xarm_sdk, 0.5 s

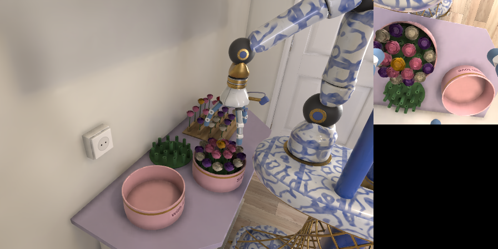R 307 153 312, 0 1 -100, 30 95 1, 142, tips 0 -80 147, 70 40 147, -70 40 147. Base. Camera 96 815 725, 43 -74 -52, -86 -51 3
arm.set_servo_cartesian([307.2, 153.1, 311.9, 179.3, 0.1, 162.6])
arm.set_gripper_position(850)
arm.move_thumb(0.0, -80.2, 146.8)
arm.move_index(69.6, 40.2, 146.9)
arm.move_middle(-69.5, 40.2, 146.9)
base.move(0.0, 0.0, 0.0)

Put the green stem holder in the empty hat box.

arm.set_servo_cartesian([408.0, 121.4, 256.3, 179.6, 0.0, 161.4])
arm.set_gripper_position(641)
arm.move_thumb(0.0, -63.6, 146.9)
arm.move_index(50.9, 29.2, 147.0)
arm.move_middle(-51.2, 29.7, 147.1)
